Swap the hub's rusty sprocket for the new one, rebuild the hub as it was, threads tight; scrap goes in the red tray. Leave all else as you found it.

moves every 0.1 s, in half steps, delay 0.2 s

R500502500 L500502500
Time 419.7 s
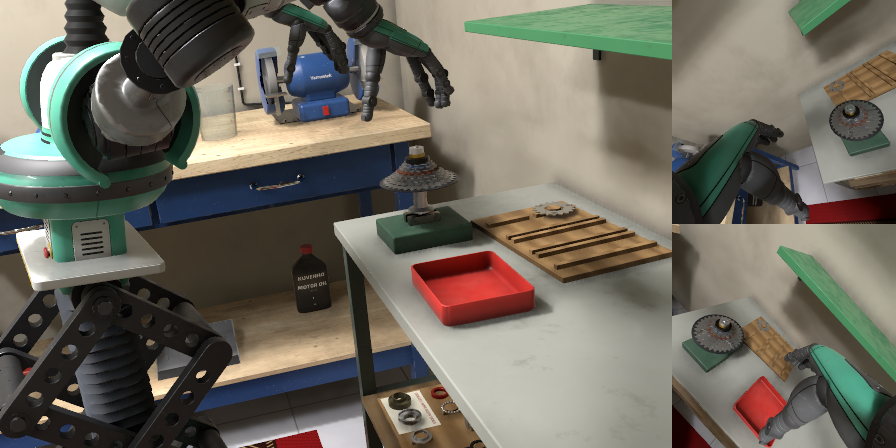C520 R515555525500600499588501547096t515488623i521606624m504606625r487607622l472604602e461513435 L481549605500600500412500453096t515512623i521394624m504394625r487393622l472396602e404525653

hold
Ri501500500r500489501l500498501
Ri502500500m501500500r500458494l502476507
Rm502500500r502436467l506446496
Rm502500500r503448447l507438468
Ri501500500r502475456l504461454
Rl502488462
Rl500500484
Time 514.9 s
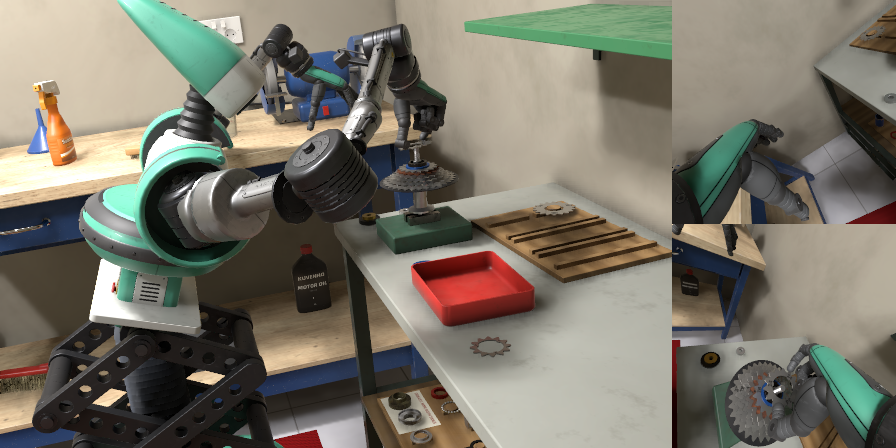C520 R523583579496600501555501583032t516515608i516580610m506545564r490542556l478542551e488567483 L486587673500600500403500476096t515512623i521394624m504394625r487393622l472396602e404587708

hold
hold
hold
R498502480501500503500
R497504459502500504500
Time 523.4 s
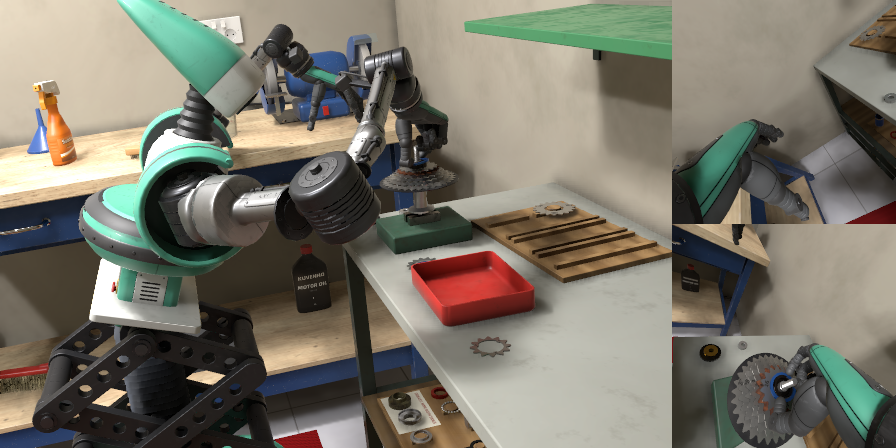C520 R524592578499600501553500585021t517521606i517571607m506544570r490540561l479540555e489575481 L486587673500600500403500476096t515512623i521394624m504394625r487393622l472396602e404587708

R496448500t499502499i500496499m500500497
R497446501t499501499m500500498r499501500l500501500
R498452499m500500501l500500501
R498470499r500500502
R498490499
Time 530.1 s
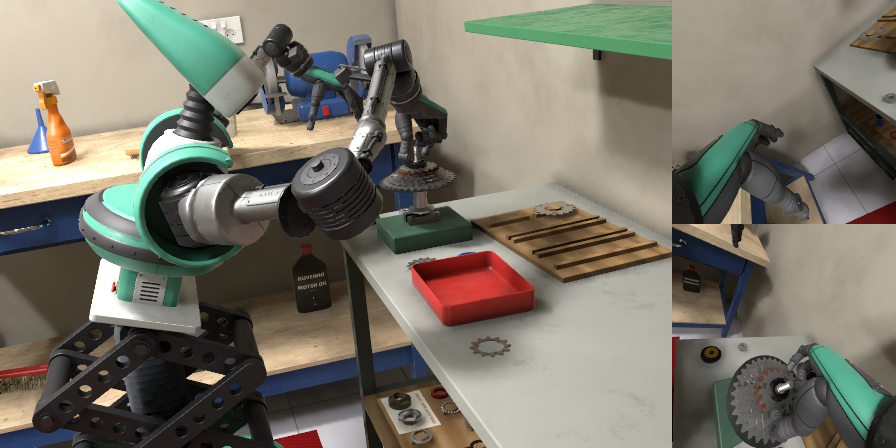C520 R524590578498600500553501585038t515510615i515583615m506544573r490540566l479539559e490574482 L486586673500600500403500476096t515512623i521394624m504394625r487393622l472396602e404587708

R496524500497498501500t500502496i500497496m500499503
Rt501505493i501495493m500500501
Rt501505493
R496504500500500500500t500502501i500497501
Rt500507502i501490502m500500498r500500498l500501498
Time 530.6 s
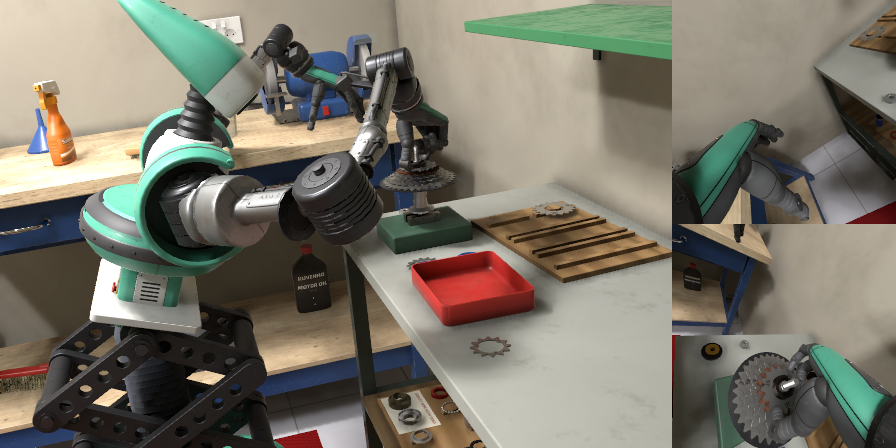C520 R524593578498600500553501585036t515512610i515583610m506543574r490540566l479539559e490575482 L486586673500600500403500476096t515512623i521394624m504394625r487393622l472396602e404587708

R496502502t500512502i501485500m500500497r500500497l501500497
Rt501514499i502485497m500500497l501501497
Rt501515497i502485496m500500497r500500497l501501497
Rm500500497r500500497
Rm500500497l500500498
R495506501m500500497r500500497l500500498
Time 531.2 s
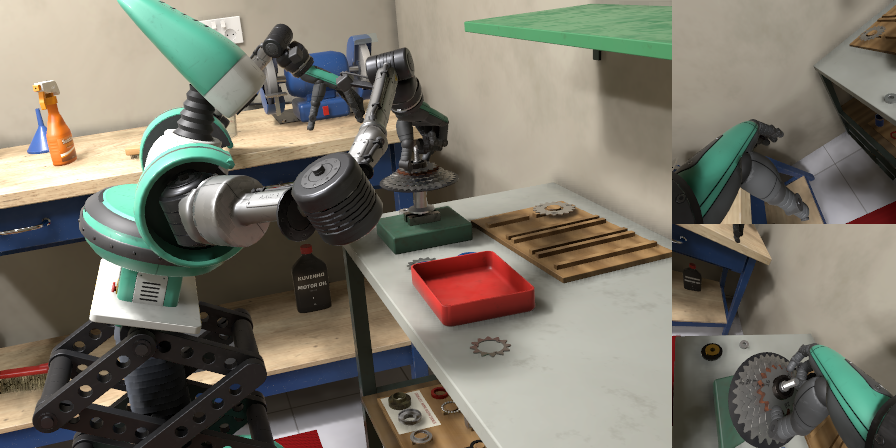C520 R524593578498600500553501585036t515512613i515582613m506544572r490540562l479540556e490575482 L486586673500600500403500476096t515512623i521394624m504394625r487393622l472396602e404587708

hold
Rm500500497r500501497l500501498
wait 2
R496504500m501500497r499501499l500501499
R496502500
R495500501
R495498501t500515497m500500497r500501499
R495496501
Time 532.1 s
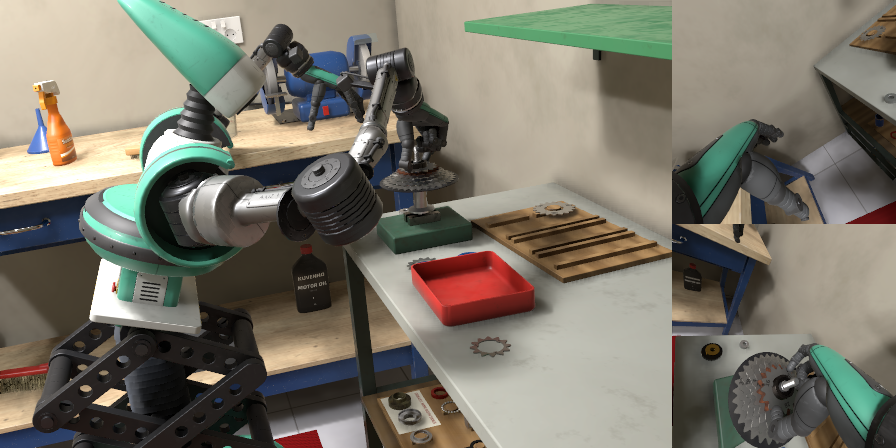C520 R524593578498600500553501585036t515512612i515582612m506545568r490542557l478542551e490575482 L486587673500600500403500476096t515512623i521394624m504394625r487393622l472396602e404587708

hold
R495496501m500500497r500501499
hold
R495496501
hold
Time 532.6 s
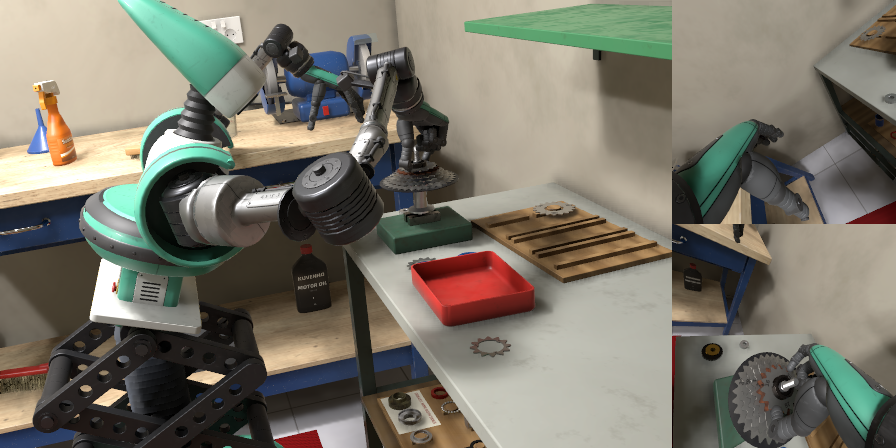C520 R524593578497600500553502585036t515512612i515582612m506545566r490543556l478542551e490575482 L486586673500600500403500476096t515512623i521394624m504394625r487393622l472396602e404587708

R495496501
R495492501
R495488501
R495484501m500500498
R496484500
R496478500
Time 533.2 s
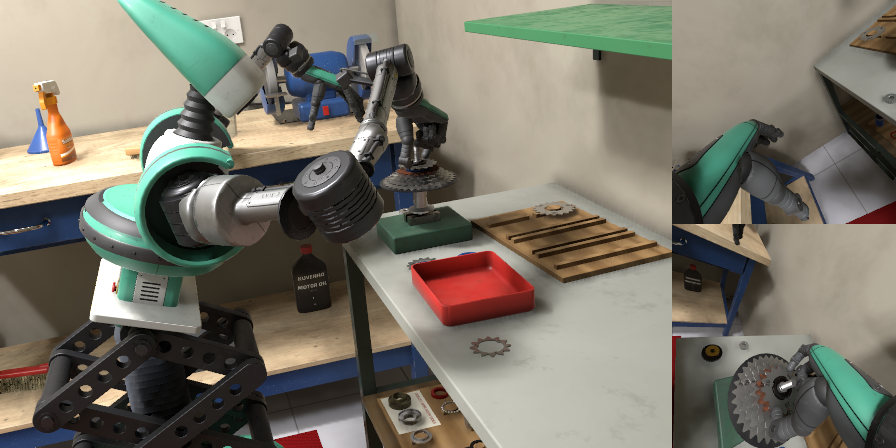C520 R524591578497600500553502585036t514512612i515582613m506545564r490543556l478542551e490575482 L486586673500600500403500476096t515512623i521394624m504394625r487393622l472396602e404587708

R498470499
R498460499
R498452499e504474514
R497454501e502472513
R497462501
